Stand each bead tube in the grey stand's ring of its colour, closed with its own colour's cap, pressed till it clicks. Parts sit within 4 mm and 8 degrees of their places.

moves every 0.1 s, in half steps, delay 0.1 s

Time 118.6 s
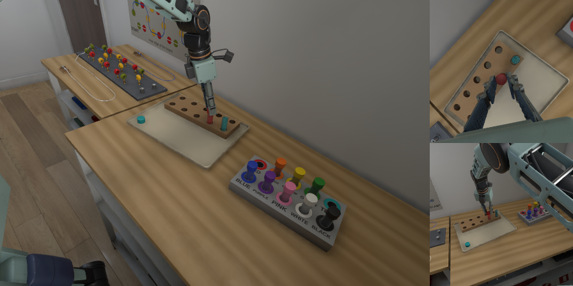C541 R504606418525597508529500404028e437501350

R503428494500498500500
R517436476498496500500
R535446453498494500500
R552460433500490500500
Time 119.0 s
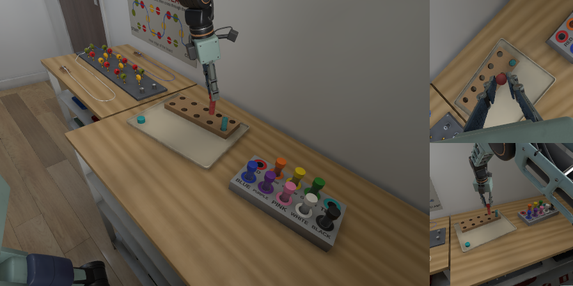C541 R505591416525597508531500405028e436494345

R561472420500486500500
R564484414500484500500
R566492411500482498500
R567500409500482498500
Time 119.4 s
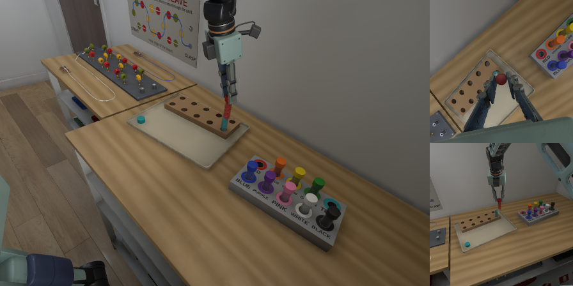C541 R518584399524597511540500408028e442484335

R568506411500484500500
R566516413500484500500
R562526416500486500500
R554538427500488498500e541506473
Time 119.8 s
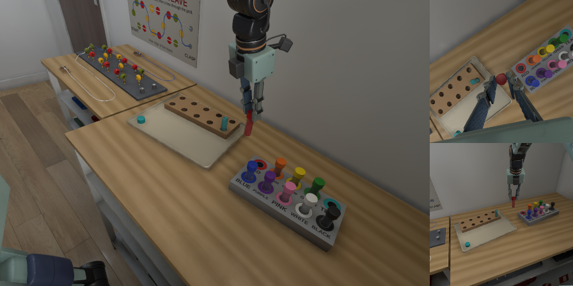C541 R532586380523596514552500414028e452480324

R543546440500490498500e538514483
R526546467
R510538487498498500500
R502522498
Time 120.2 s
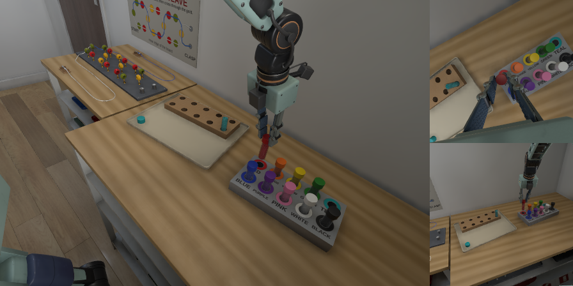C541 R542595367522596516558500418028e460483319

R500508500500500500500
hold
R498498500
hold
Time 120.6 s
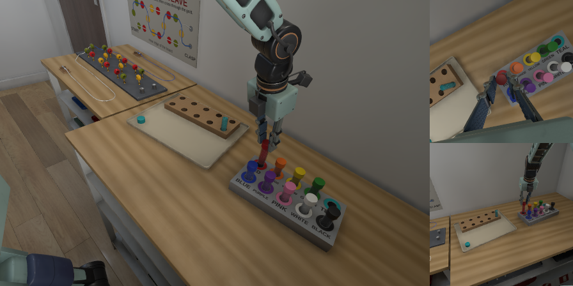C541 R542598367522596516558500419028e461484320

hold
R500504500
R502510500
R502514500
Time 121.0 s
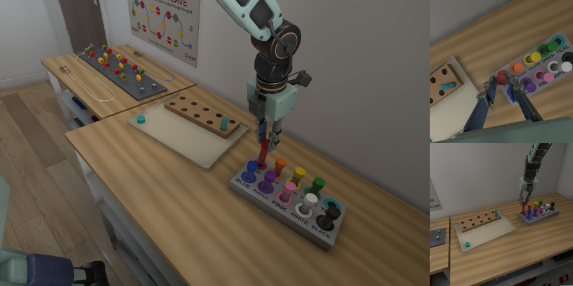C541 R542598367522596516558500419028e461484320

R500518500
R498526500
R500530500
R500528500
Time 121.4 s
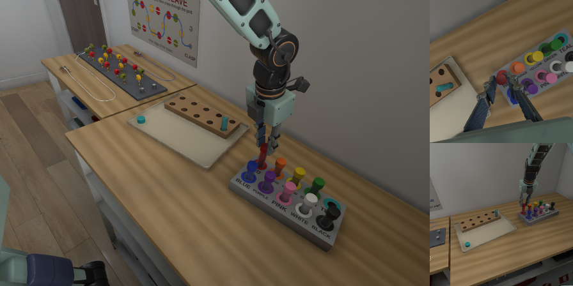C541 R542602367522596516558500419028e463486321

R500522500
R500512500
hold
hold
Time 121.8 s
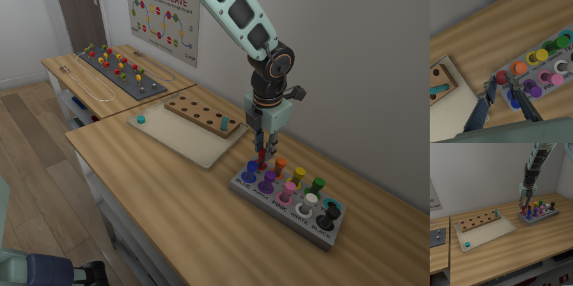C541 R542606367522596516558500419028e464488322

R500504500500500500515
hold
hold
hold
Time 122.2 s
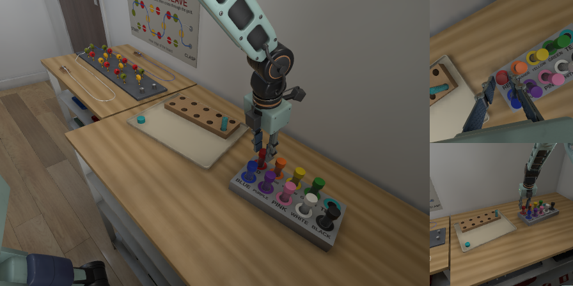C541 R542607367522596516558500419040e464488322

hold
hold
R500488500
R500470498
R492458503500498500500
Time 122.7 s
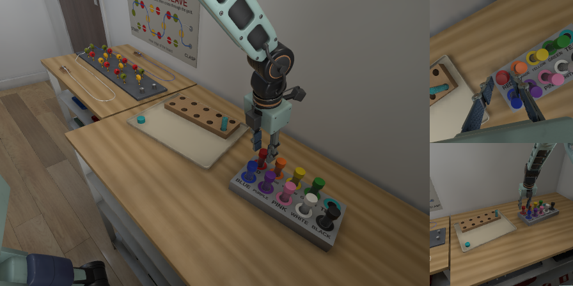C541 R542606367522596516558500419043e464487321

R479460511
R459466523500498500495
R432476535500496500500
R417484542500492500500
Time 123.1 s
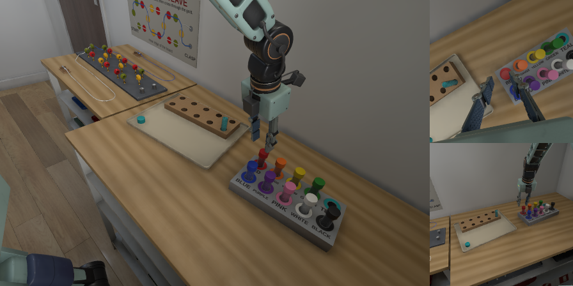C541 R537598369522596516559500419040e459482320

R411490545500492500500
R409496547500492500500
R405502548498490502500
R405506548498490502500
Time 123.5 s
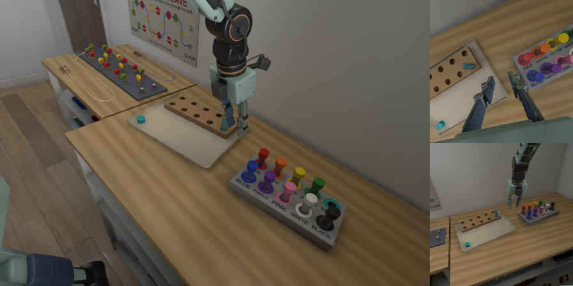C541 R518595379522596518564500423038e447476322

R407506548500490500500
R407508548500488500500
R407510548500488502500
R407514548500490502500
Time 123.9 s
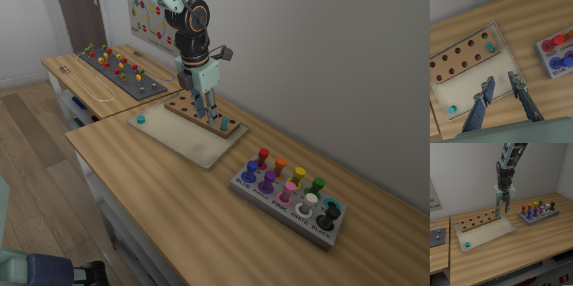C541 R498597389520596519570500428038e437474325

R407514548500490500500e452502522
R405516548500488500500e453506524
R407520546500488500500e457508523
R411522545500490500500e459512523
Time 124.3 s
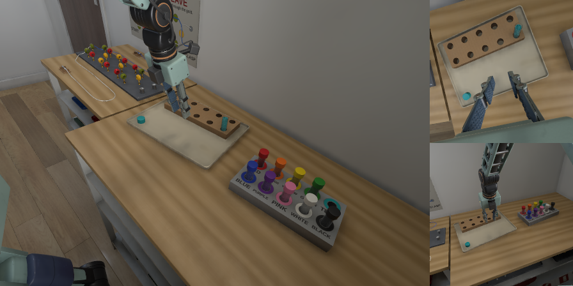C541 R477600399518596521575500434038e427475330

R409524547500490502500e459516525
R411528545500492502500e459520527
R413534545502492500500
R421538542502492500500
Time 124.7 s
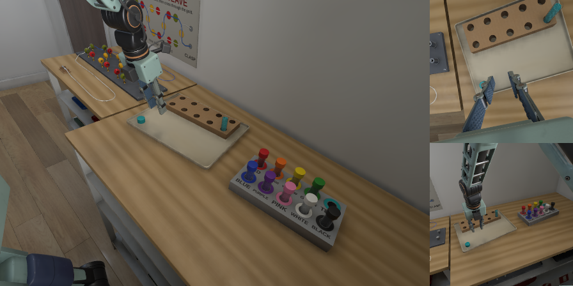C541 R458605409517596522580500440038e418478336

R435542532500494500500
R458542521
R481538508
R494526503
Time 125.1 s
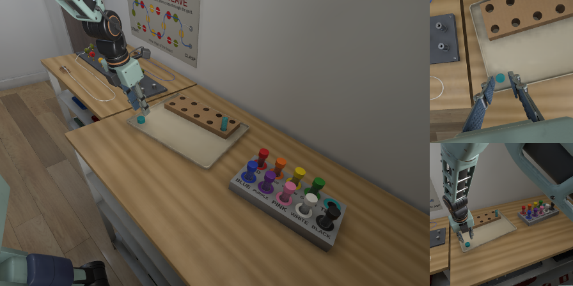C541 R444614416516596522582499443038e411485342

R500512500
hold
hold
hold
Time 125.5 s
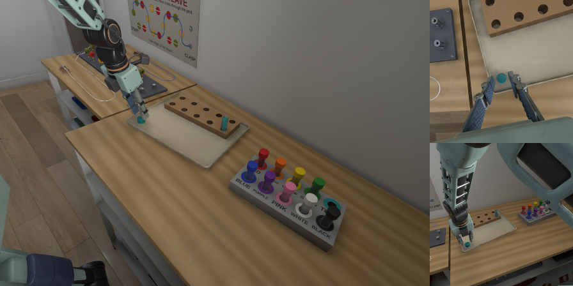C541 R443617416516596523582500443038e411486344

R502512500
R504522500
R502524502
R500518502
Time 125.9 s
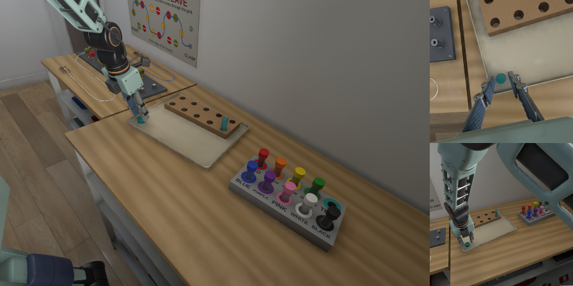C541 R443620416516596522582500443038e411488345

R500512500
R500510498
hold
hold
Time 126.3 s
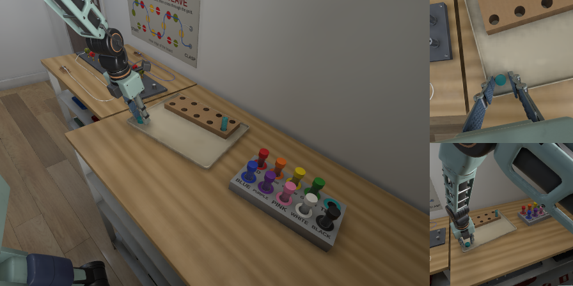C541 R444623416516596523582500443038e412490346

R500498500500498500462
hold
hold
hold
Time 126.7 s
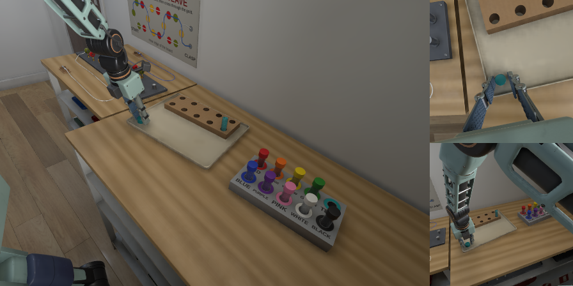C541 R443623416516596523583500444030e412490346

hold
hold
R500498500
R500484500
R504468500
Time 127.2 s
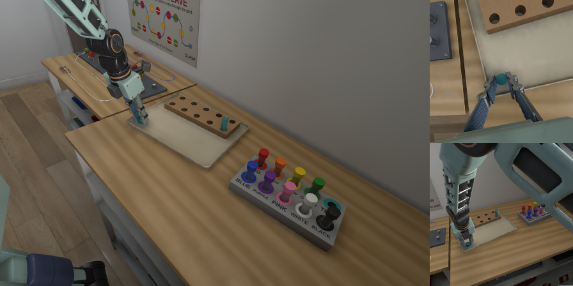C541 R443623416516596523583500444027e412489346

R516462498500502500500
R534462496500504500500
R558460495500506500500
R576456493500508500500
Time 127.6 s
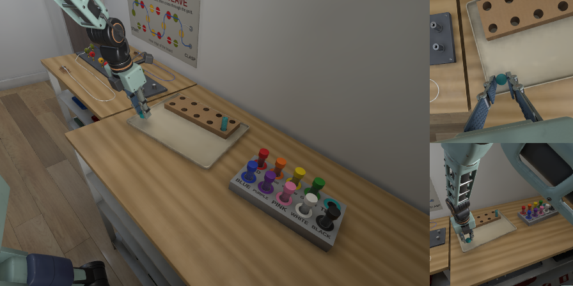C541 R447615416516596523582500443027e413485343

R587458489500508502500
R593460489500510500500
R598462490500512500500
R596466490500512500500
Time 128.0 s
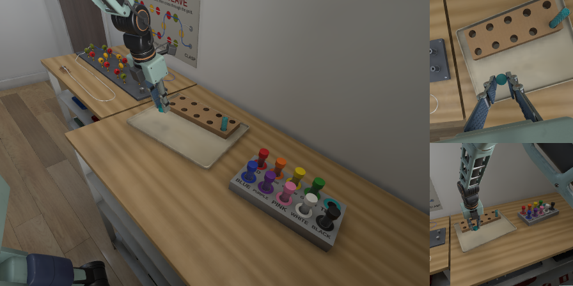C541 R466606414517596522578500437027e423482339

R599468488500512498500
R597472488500512498500
R599474490500512500500
R601478490500512500500
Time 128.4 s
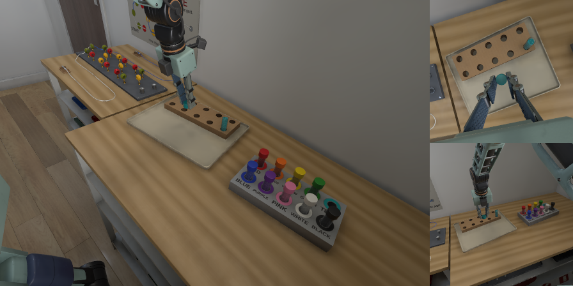C541 R486599412519596520572500431027e432483337

R599484488502512498500
R595492488502510498500
R580506492500506500500
R558520493500504500500
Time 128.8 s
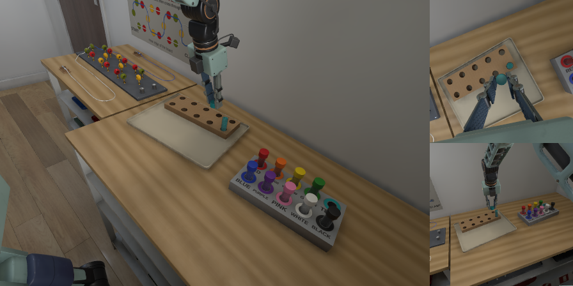C541 R508595410521596518566500425027e443488338

R532530496
R512530499502502498500
R502518502
hold
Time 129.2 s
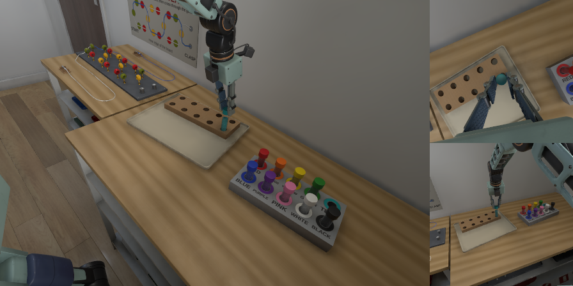C541 R517601409521596518564500423027e448493339

hold
hold
R498506500
R496512500
R496516500
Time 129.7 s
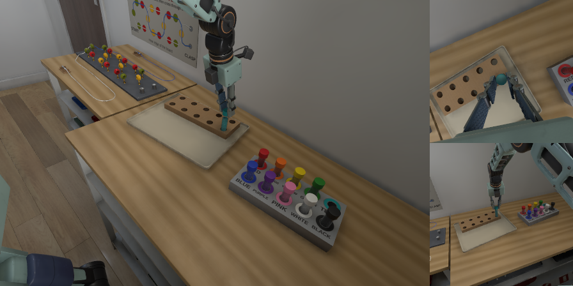C541 R517602409521596518564500423027e448494339

R498518500
R500520500
R500518500
R500518500
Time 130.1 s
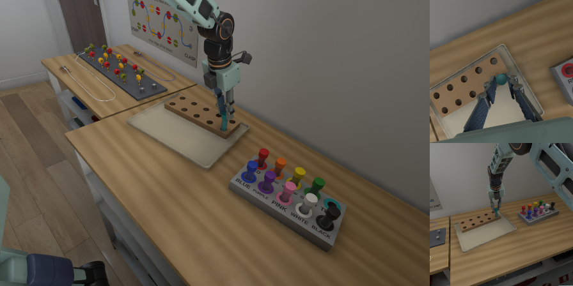C541 R516606409522596518564500423027e449495340

R500516498
R498522496
R496526497
R496526497
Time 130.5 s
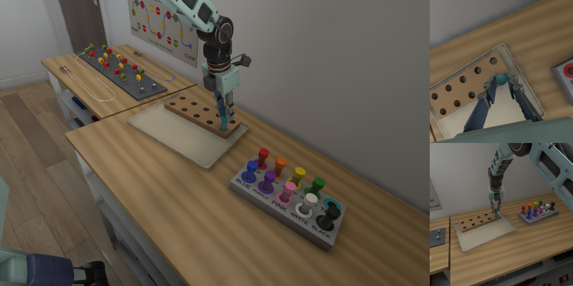C541 R516607409522596519564500423027e449496341

hold
hold
R498512498
R500500500
R500480500
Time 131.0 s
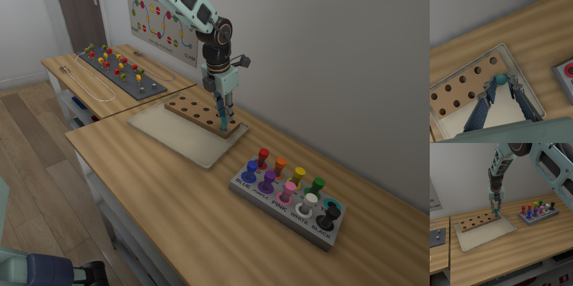C541 R516607409522596519564500423027e449496341

R502458500
R507450493
R514460484498502500500e495484491
R530464468e502482484
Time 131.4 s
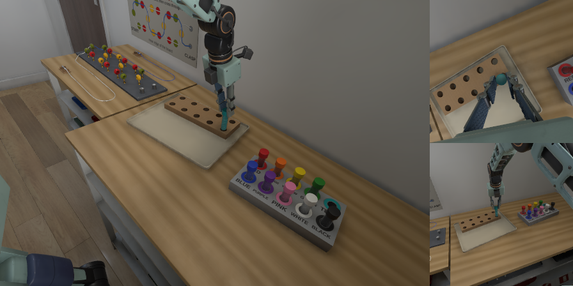C541 R516601408522596518564500423027e448493339

R543462454500504500500
R557460437500508500500
R564462430500508500500
R566464429500508500500
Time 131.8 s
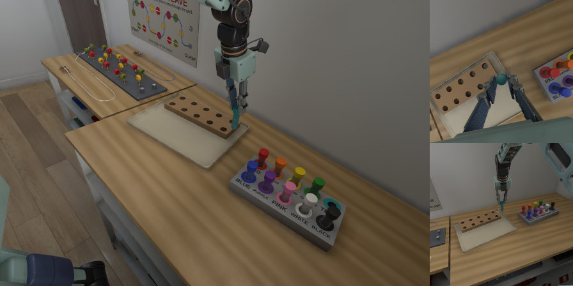C541 R525592399522596517561500421027e450488334

R568466427500510500500
R568470427500512500500
R568472427500510500500
R567476425500510498500
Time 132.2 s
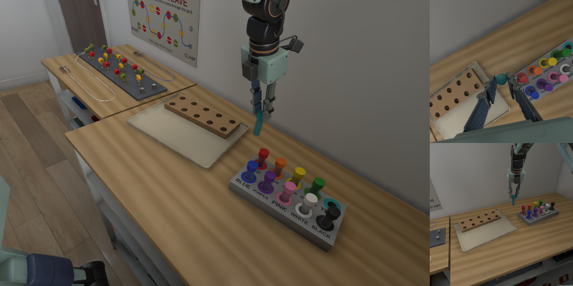C541 R540585383523596516555500417027e457485326

R571478423500512498500
R569482425500512500500
R569486425500512500500
R569490425500512498500
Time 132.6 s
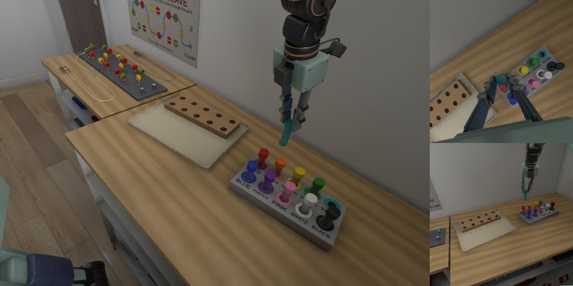C541 R555580367524596514548500412027e464485319

R569494423500510498500
R571504423500510498500
R573514423500510498500
R564530430500510498500
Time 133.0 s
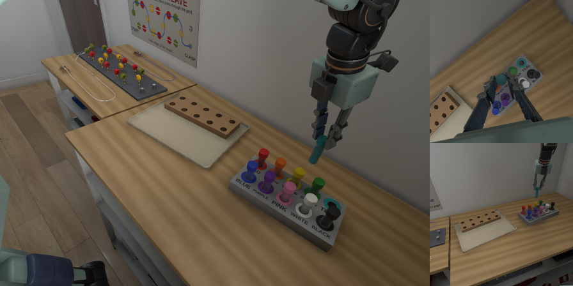C541 R571579350526596512541500409027e473490313

R559544436500508498500
R545558454500506498500
R529566472500506500500e526542499
R513558488e515530506
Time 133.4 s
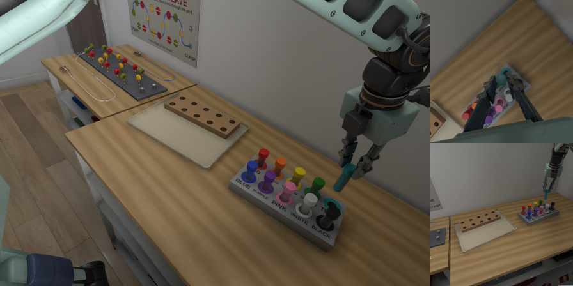C541 R583588337527596510535500406027e482499308

R503540496500502498500e507516507
R500518498
hold
hold
